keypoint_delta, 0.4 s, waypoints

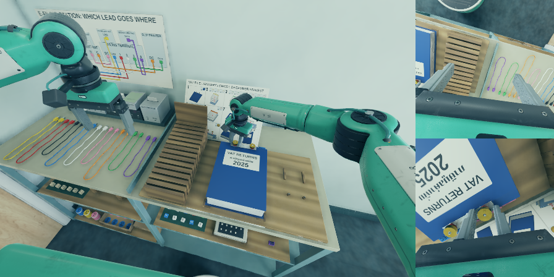R 130 583 564, 0 100 0, -81 -1 58, 32. L -259 300 343, 0 100 0, -99 0 16, 110. Base. Camera 679, 0 70 71, 100 0 0

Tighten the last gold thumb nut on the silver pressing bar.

R500500500509499533490499465 L500500500500500500500500500 B500500500
